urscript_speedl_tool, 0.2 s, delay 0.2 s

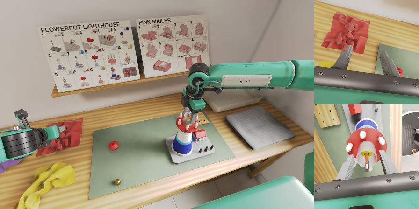R 145 469 415, 0 100 0, 25 0 -97, 55. L -456 507 360, -25 67 70, 94 0 34, 61. Base. Head -15 44. Camera 1554, 0 69 72, 100 0 0

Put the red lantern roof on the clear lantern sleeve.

speedl(in_tool([0.015, -0.009, -0.164, 0.00, 0.00, 0.00]), a=5) # right
rq_move(128) # right
speedl(in_tool([-0.076, 0.130, 0.051, -0.30, -0.17, 0.29]), a=5) # left
rq_move(94) # left
set_base([0.000, 0.000, 0.00])
set_head([0.00, 0.00])
